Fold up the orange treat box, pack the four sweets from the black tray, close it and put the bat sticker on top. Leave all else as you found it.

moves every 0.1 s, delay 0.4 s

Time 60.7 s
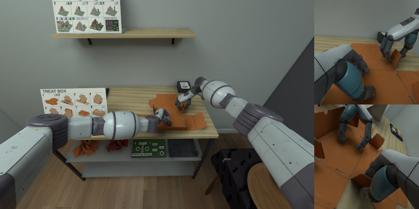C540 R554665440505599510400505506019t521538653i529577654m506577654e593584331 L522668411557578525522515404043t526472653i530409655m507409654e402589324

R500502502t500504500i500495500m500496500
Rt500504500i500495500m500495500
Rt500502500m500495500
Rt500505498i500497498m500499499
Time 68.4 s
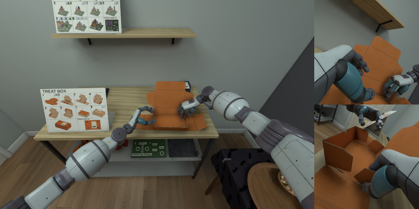C540 R554668421486599505401486505000t522551651i530567655m505568654e612592317 L494645397590531532520537409050t521477653i530407655m506407654e383633266

L499512506e524520488
L500510509500500500500e521515494
L500507512e518510500
L501506514501500500500e516507504
L501506514501500501500e515506505
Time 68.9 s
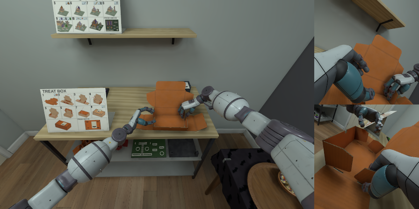C540 R554668421486599504401486505000t522551651i530567655m505568654e612592317 L493647398590531532519537409050t521477653i530407655m506407654e388637263

L502507513501501501500t498501501e516507504
L502506510
L504506507501500500500t497503501
L505505504t496504500
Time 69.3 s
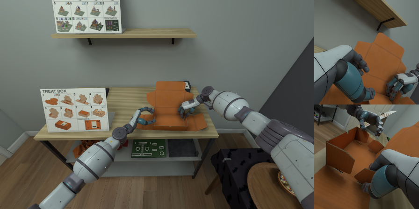C540 R554668421486599505401486505000t522551651i530567655m505568654e612592317 L493650402590530532519538410049t523476653i530407655m506407654e396642263

L507505502501500501500
L507505501t495505500
L508505501500499500500t494505500
L507506501498499499500t493505500
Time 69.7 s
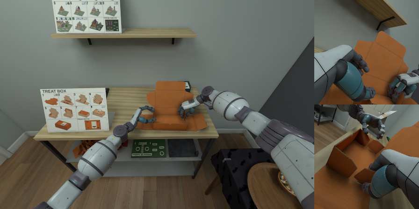C540 R554668421486599505401486505000t522551651i530567655m505568654e612592317 L494651406590531531518539410048t524475654i530407655m506407654e401644264

L506507501497499499500t492505499
L505507501496498499500t491506499
L503508501495497498500
L503509502495497498500t490508500
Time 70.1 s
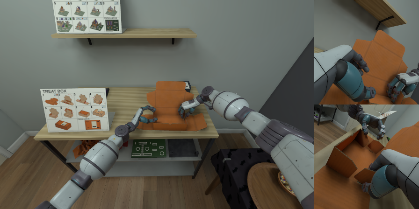C540 R554668421486599505401486505000t522551651i530567655m505568654e612593318 L496651406590531531518539410048t525475654i530407655m506407654e402644266

L503510501495498498500t489508500
L503511501495498499500t488509500e492492507
L502512501496498499500t487509499e496496504
L501514501496498500500t486509499e499498501
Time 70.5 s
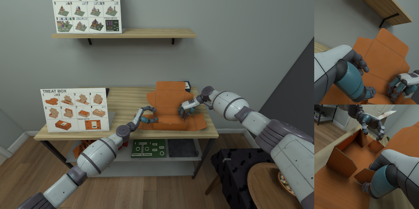C540 R554668421486599505401486505000t522551651i530567655m505568654e612593318 L497652406590531531521532408047t525474653i530407655m506407654e393637271

L501516501496498500500t485508499m499500500
hold
Lt484508499
L501515501t483509499m497499501
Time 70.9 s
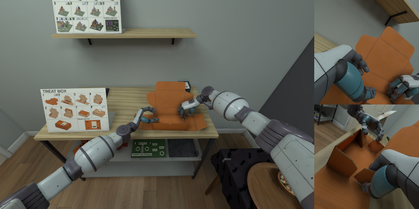C540 R554668421486599505401486505000t522551651i530568655m505568654e612593318 L497653407590530531524525406049t525476653i530407655m506407654e387630276

Lt482509499
R500510501t502517494i499486495m501493497
R500508501t501506498i500495498m500498499 L501512501t481510498
R500506501t500499500i500500499m500501500 L501510501t480510498m496499501
R500504501i500500499 Lt480511498
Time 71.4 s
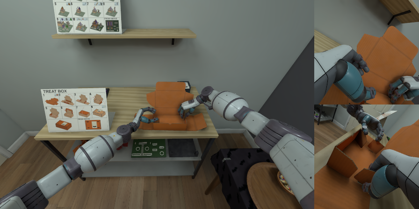C540 R554668422486599505401486505000t522551651i530568655m505568654e612593319 L497654407590530532526521406049t525476653i530407655m508407654e386629278

R500500501t500498500i500500499 L500511501t480510498
R501488500m500501500e508492499
R502474499t501497500i500502500m500503499e515486498 L500512500m497498502
R502460498t501492500i500508500m500508499e519482496 Lt481510498m497497502
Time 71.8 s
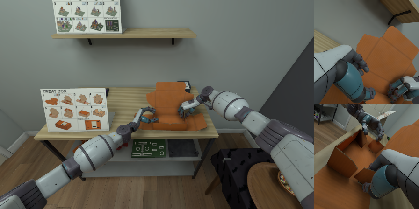C540 R554668421487599504401486505000t521551651i530570655m505570655e612593318 L497653407590530532526521406049t523476653i530407655m506408654e385628278

R503458495498502498500t500486501i500511500m500510499
R506462491494510490500t500485501i500512500m500511500 Lm499497501
R508473485490517482500t500486501i500511500m501511500 Lt484509499m499496501
R509481482487523477500t500487501i500511500m501511501
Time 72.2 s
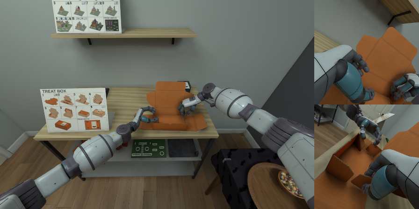C540 R554659419486599505401486505004t521547651i530571654m505572654e616589316 L497652406590530532526521406050t520477653i530407655m505408655e384627278

R510486482486526474500t500488501i500511500m500511501 Lt485509499m500496500
R512489482485528472500t500488500i500511500m500511500e498466512
R513490482484531470500t500493500e490469517
R516491485488535475500m500504500e492478513 Lt485509498m499499500
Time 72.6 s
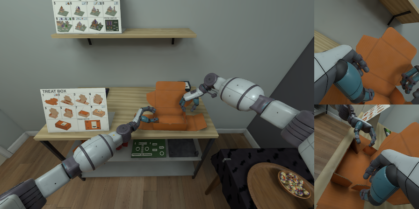C540 R557644413505600496403506523035t522530652i530586654m506585654e626578314 L497652407590530532526521406050t520478653i530407655m505407655e384628278

R520496490493538482500e500487504
R525499497500541490500e512493492 Lt485508498
R527503502508543497500e523498481 Lm499500500
R529506504512544500500e529501474
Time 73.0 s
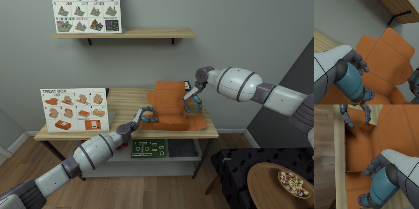C540 R564637403536586465433550554059t521518653i530598654m506598654e627564318 L497652407590530532526521406052t520478654i530407655m506405655e385627278

R528505504514545501500e529501472 Lm499500501
R526507503514546501500e526502473
R526506503514545501500e523503475
R524510503509544503500e515506481
